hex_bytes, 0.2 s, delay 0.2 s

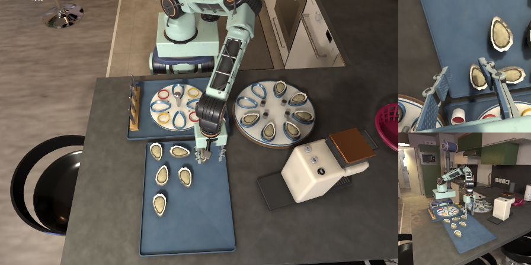R 27 888 464, 0 100 0, -99 0 -13, 60. Base. Camera 973, -1 84 54, 100 1 0

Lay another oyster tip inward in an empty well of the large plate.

87599E81480680773F915800800800
